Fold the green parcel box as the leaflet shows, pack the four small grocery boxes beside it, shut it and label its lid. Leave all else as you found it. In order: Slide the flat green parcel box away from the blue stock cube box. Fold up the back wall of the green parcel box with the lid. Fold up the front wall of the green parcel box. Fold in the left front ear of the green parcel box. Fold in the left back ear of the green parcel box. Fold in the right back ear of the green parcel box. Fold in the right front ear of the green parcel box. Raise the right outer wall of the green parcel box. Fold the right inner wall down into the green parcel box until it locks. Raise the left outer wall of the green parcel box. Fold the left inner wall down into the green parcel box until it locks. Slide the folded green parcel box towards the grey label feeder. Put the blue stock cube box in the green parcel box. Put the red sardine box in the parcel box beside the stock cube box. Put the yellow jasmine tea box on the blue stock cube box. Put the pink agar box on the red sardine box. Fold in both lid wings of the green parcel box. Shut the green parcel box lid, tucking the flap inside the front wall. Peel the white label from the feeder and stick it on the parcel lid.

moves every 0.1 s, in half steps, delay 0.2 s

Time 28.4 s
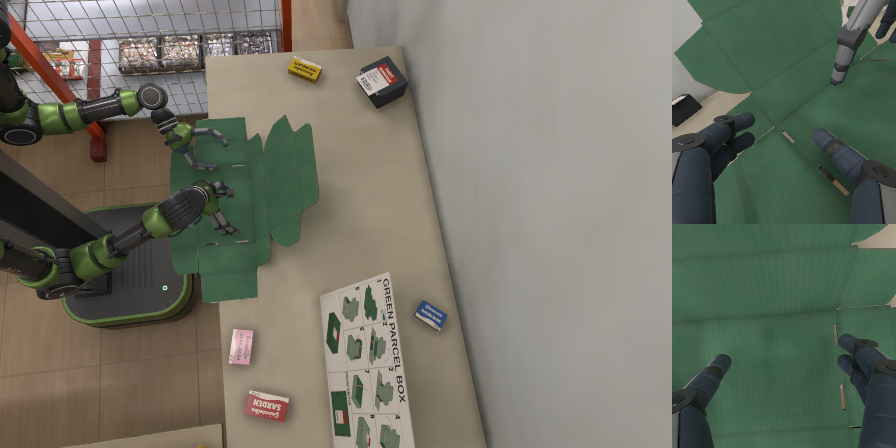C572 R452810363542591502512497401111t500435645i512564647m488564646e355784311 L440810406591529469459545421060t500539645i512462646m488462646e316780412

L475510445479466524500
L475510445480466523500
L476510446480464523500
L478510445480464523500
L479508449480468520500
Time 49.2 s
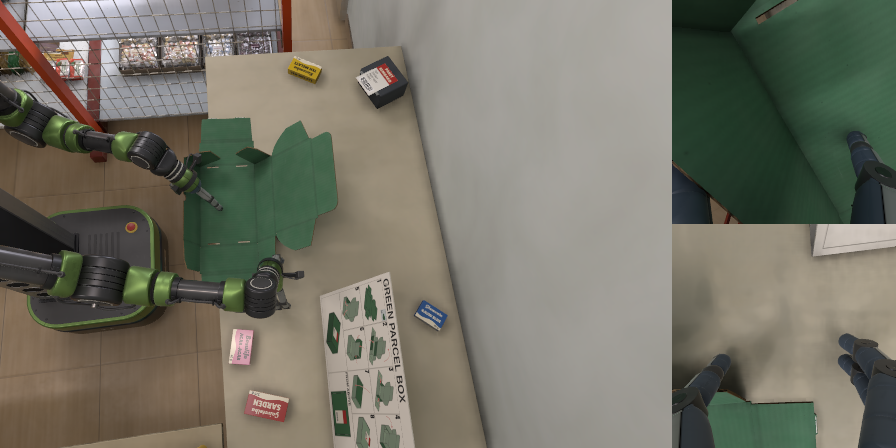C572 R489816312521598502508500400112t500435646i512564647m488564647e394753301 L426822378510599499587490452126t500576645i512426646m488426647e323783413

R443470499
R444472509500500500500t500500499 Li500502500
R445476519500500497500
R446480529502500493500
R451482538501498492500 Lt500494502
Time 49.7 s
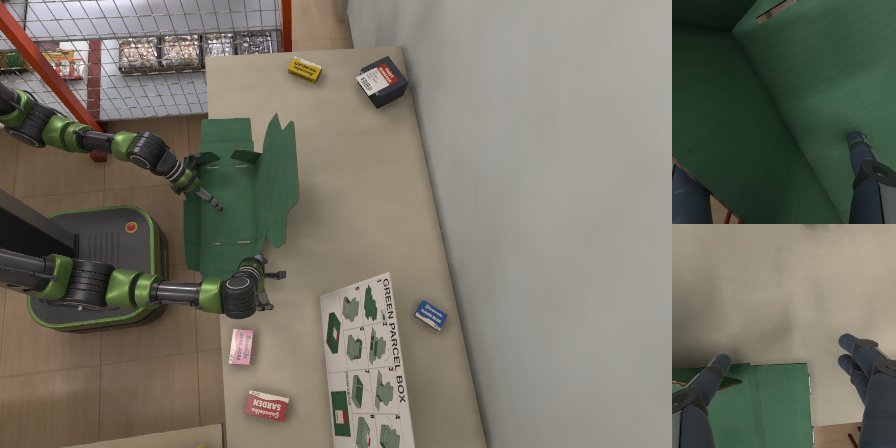C572 R478811311521598501507500400111t500436646i512564647m488564647e383763301 L426822378510599499587490452126t500576646i512426647m488426647e323783413

R458486546501500492500
R463488552501500492500 Lt500494502
R470492556501500492500t500498500 Lt500493502
R481496560
R492500560500500494500
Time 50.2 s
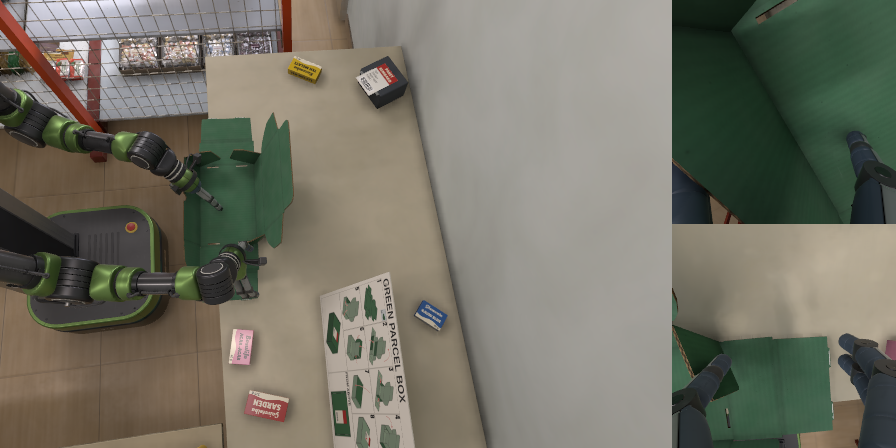C572 R468807319527596502507500400111t500436645i512564647m488564647e371771304 L426822378510599499587490452126t500575645i512426647m488426647e323783413

R505502563500500497500
R513508560 Lt500493503
R522514558
R527522551 Li500499500
R533528546
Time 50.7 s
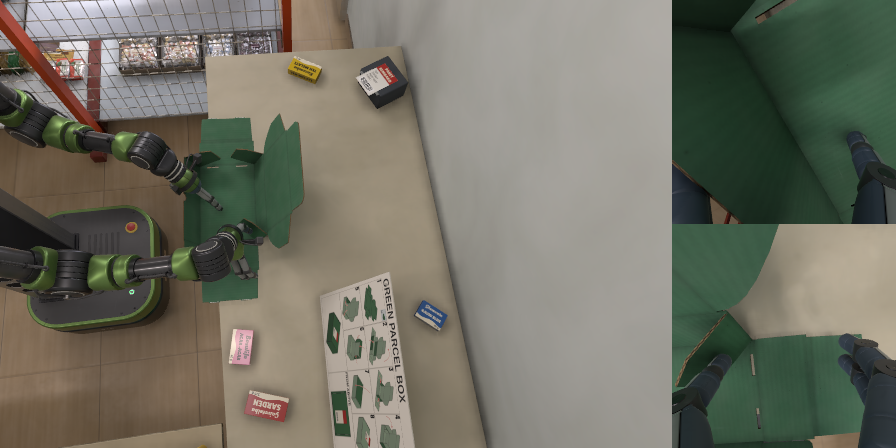C572 R468808332529596502507500400111t500435646i512564647m488564647e368773309 L426822378510599499587491452126t500575645i512426647m488426647e324783413

R528526531 Lt500493504
R519516518
Li500501500
hold
hold
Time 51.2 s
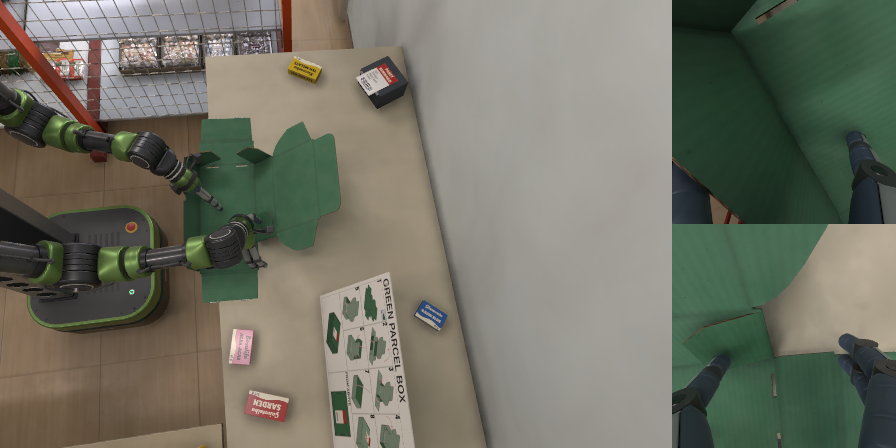C572 R473813340529596502508500400112t500434645i512564647m488564647e373770312 L426822378511599499587490452126t500575646i512425647m488426647e323783413

R488482487 Lt500493502
R477462475
R471438464
R470426463
R461422459
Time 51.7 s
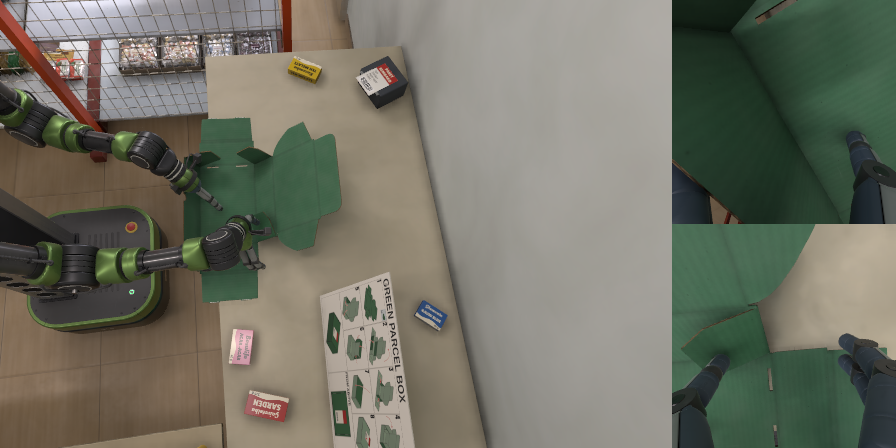C572 R471809337529596502508500400113t500434645i512564647m488564647e372771311 L426822378511599499587490452126t500575646i512426647m488426647e323783413

R447428456500500503500t500501500
R422452454
R402476453500500506500
R388496452500500506500
R385502452498500507500
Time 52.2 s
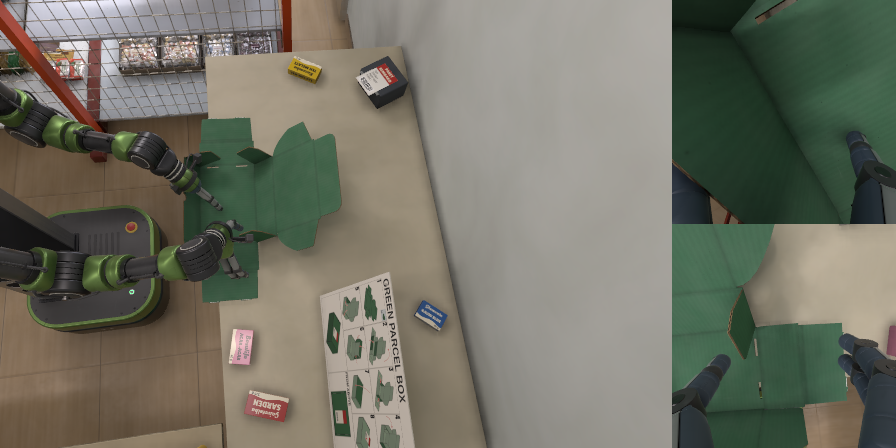C572 R460795328529596502508500400112t500435645i512564647m488564647e367774308 L426822378510599499587490452126t500575645i512426647m488426647e324783413

R384504453498500507500
R384504453
R385506455500500506500
R391510455500500506500
R413530459499500508500
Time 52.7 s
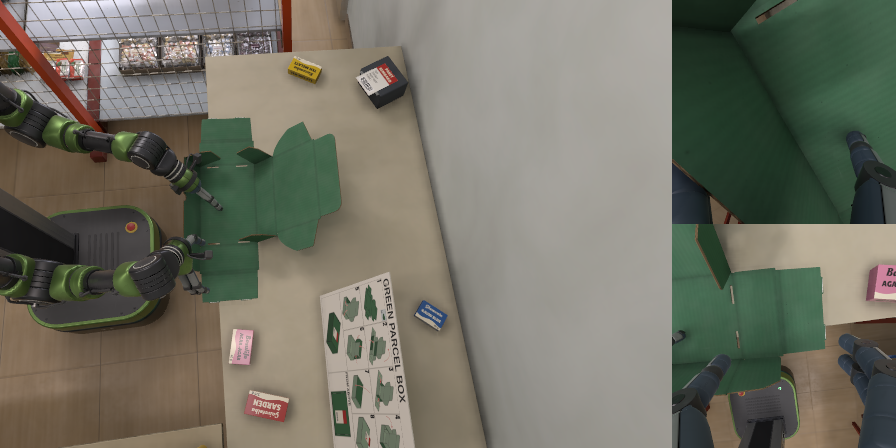C572 R436795318526597502508500400112t500435645i512564647m488564647e349781305 L426822378510599499587490452126t500575645i512426647m488426647e324783413

R440554465499500511500
R469576471499500511500
R487588477499500511500 Lt500492503
R499594477498500510500
R505590482498500510500
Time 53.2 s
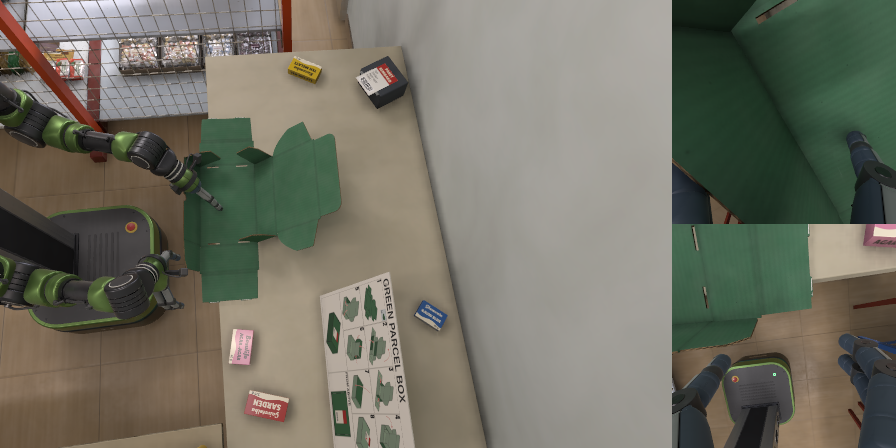C572 R421805310520598502508500400112t500435645i512564647m488564647e334783305 L426822378510599499587490452126t500575645i512426647m488426647e324783413

R519560488498500507500
R536522495
R548490500
R552476505 Lt500493503
R550472512
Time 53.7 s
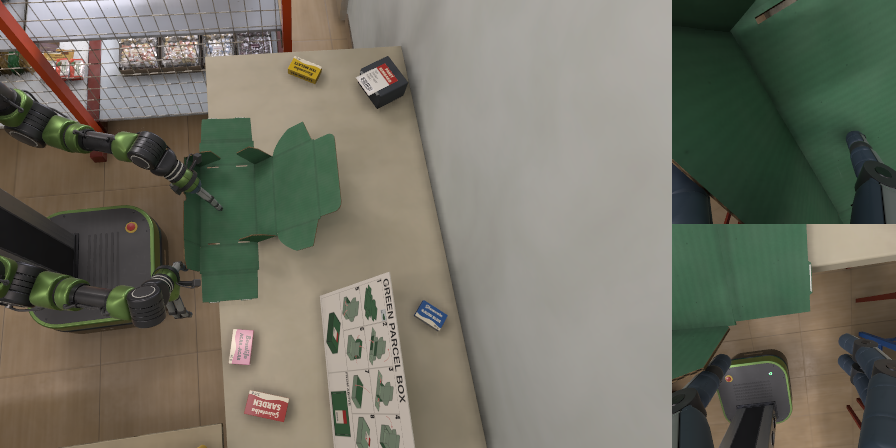C572 R425818307514599501508500400112t500435645i512564647m488564647e335783305 L426822378510599499587490452126t500575645i512426647m488426647e324783413

R547472517
R545474524
R542476532
R536478540
R530480546t500499500
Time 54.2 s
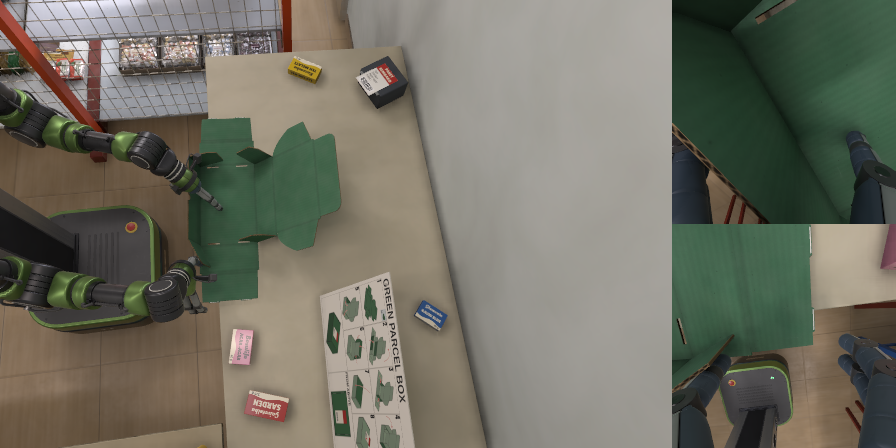C572 R435813310514599501508500400111t500435645i512564647m488564647e346781304 L426822378511599499587490452126t500575646i512426647m488426647e324783413

R522484552
R515488556
R504492558
R495494558
R485498556t500498500
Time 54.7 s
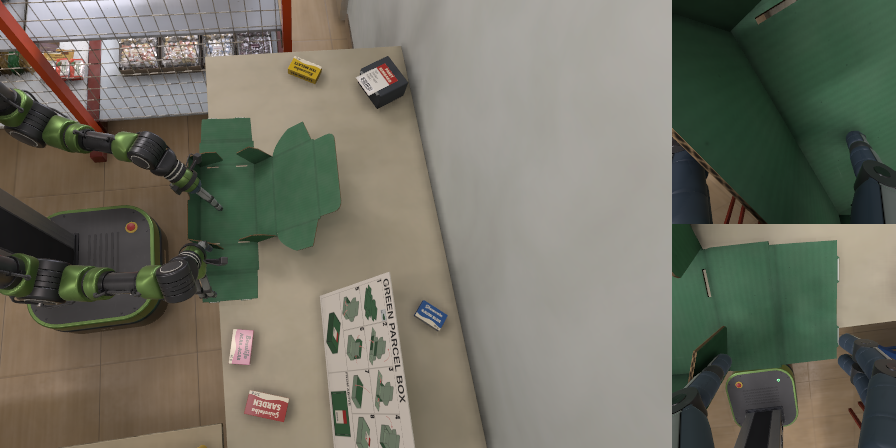C572 R441810320514599501508500400111t500435646i512564647m488564647e352780305 L426822378511599499587490452126t500575646i512426647m488426647e324783413

R478502554
R470508551
R463512546
R459516539t500499499
R458520531
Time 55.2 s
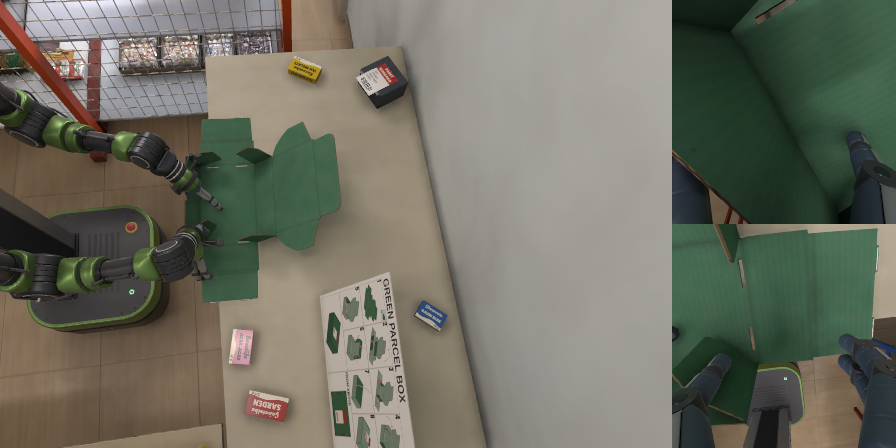C572 R437810331514599501508500400112t500435646i512564647m488564647e349781308 L426822378510599499587490452126t500575646i512426647m488426647e324783413

R469516519
hold
R494502502
hold
hold
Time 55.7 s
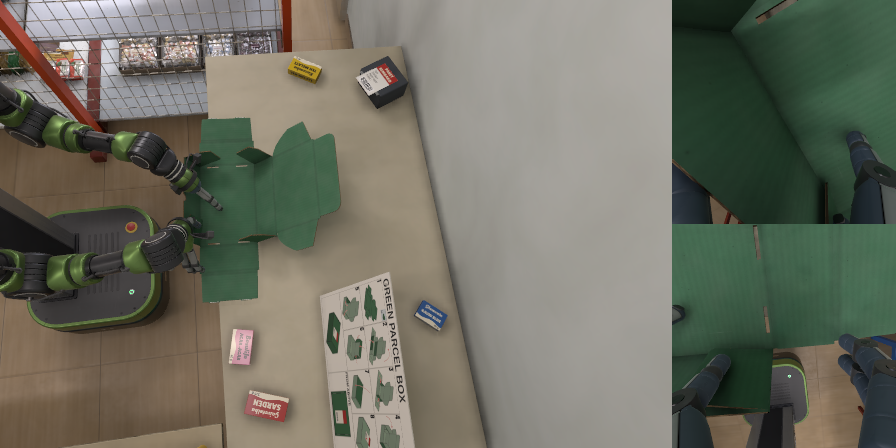C572 R431813336514599501507500400112t500435645i512564647m488564647e342782309 L426822378510599499587490452126t500575645i512426647m488426647e324783413

R512484492t500504501i500498501m500497501
R526468485t500514503i500491502m500490502
R537446478t500526502i500481502m500481502
R531432475t500528500i500479501m500479501
R506420476500500494500t500530496i500476499m500476499
R477420477501500486500t500525493i500477496m500476496
